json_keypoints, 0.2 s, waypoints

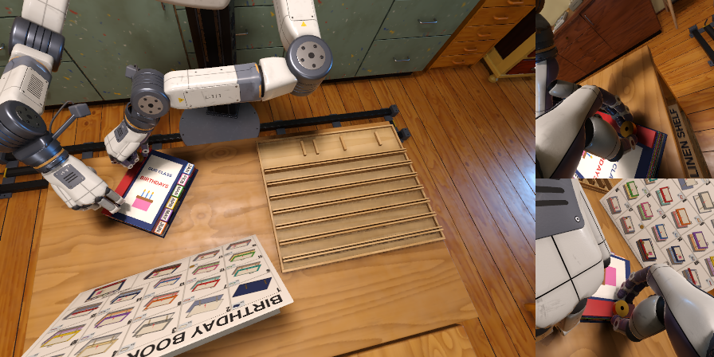R 659 -82 69, 0 -1 -100, 58 81 0, 26, tips 16 26 124, 24 67 125, 6 68 124, -10 42 57, -22 41 52. L 542 -58 68, 0 1 -100, -56 83 1, 19, tips 16 -30 124, 23 -63 125, 6 -64 125, -10 -40 65, -21 -40 58. Base. Camera 815 268 656, -40 3 -92, -11 99 8
{"right": {"points": [658.5, -81.6, 189.2, 645.4, -101.1, 69.3, 672.3, -63.6, 69.1], "thumb": [15.7, 26.5, 123.9], "index": [23.9, 67.4, 124.7], "middle": [6.0, 67.9, 124.4], "ring": [-10.0, 41.5, 56.8], "little": [-22.2, 40.9, 51.6]}, "left": {"points": [541.5, -59.4, 187.6, 530.8, -41.9, 67.8, 552.2, -73.9, 67.4], "thumb": [15.6, -29.8, 123.7], "index": [23.4, -63.0, 124.8], "middle": [6.4, -63.7, 124.8], "ring": [-9.9, -40.1, 64.6], "little": [-21.3, -39.6, 58.1]}, "base": [0.0, 0.0, 0.000]}

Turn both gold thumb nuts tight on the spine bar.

{"right": {"points": [657.9, -81.8, 188.9, 651.1, -104.7, 68.9, 665.2, -58.3, 69.0], "thumb": [15.7, 24.6, 123.9], "index": [23.9, 67.9, 124.7], "middle": [6.0, 68.0, 124.3], "ring": [-10.0, 40.5, 60.4], "little": [-21.1, 39.9, 55.1]}, "left": {"points": [541.0, -58.3, 188.5, 538.9, -46.7, 68.5, 543.9, -68.9, 68.4], "thumb": [16.6, -44.3, 119.7], "index": [22.4, -56.6, 122.8], "middle": [5.9, -56.8, 121.8], "ring": [-10.1, -40.0, 61.9], "little": [-20.1, -39.5, 55.8]}}
